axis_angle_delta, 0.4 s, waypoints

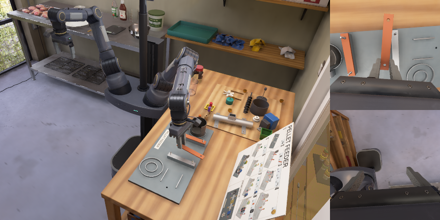R 299 -341 249, 0 0 -100, 0 -100 0, 110. L 491 504 87, 5 20 -98, 99 -16 2, 22. Base. Camera 1247 737 910, -72 -31 -62, -44 90 5

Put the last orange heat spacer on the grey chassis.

right position: 0.0 0.0 0.0
left position: 3.9 -3.0 -1.3; rotation: 0.01 0.14 0.99 8.9; gripper: 0.0
base: 0.0 0.0 0.0
